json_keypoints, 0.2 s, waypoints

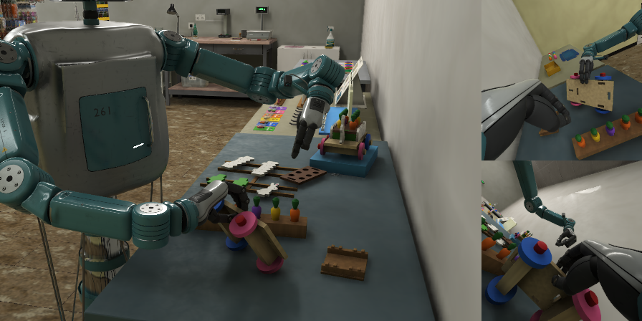R 532 7 974, 13 76 -64, 3 64 76, 11, tips 17 37 122, 23 65 126, 6 62 125. L 536 210 1060, -21 -25 -95, -62 78 -6, 0, tips 15 -39 123, 17 -51 125, 6 -44 68. Base. Camera 1151 -682 1403, -63 71 -32, 75 66 0
{"right": {"points": [516.4, -83.9, 1050.8, 531.1, -3.3, 961.7, 532.1, 16.9, 985.6], "thumb": [16.8, 37.4, 122.3], "index": [23.3, 65.3, 125.7], "middle": [6.3, 62.1, 124.5]}, "left": {"points": [561.5, 239.9, 1173.2, 529.7, 218.0, 1059.2, 542.2, 202.4, 1060.4], "thumb": [14.8, -39.4, 123.5], "index": [17.2, -51.0, 125.2], "middle": [6.2, -43.9, 67.9]}, "base": [0.0, 0.0, 0.000]}

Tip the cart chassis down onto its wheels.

{"right": {"points": [514.8, -88.1, 1048.6, 529.2, -8.1, 958.8, 530.6, 13.4, 984.5], "thumb": [16.8, 34.4, 122.3], "index": [23.3, 64.4, 125.7], "middle": [6.3, 62.5, 123.9]}, "left": {"points": [561.3, 240.3, 1173.6, 529.7, 218.1, 1059.6, 542.2, 202.5, 1060.9], "thumb": [15.8, -41.9, 122.1], "index": [17.8, -47.6, 124.0], "middle": [6.2, -43.5, 67.6]}}
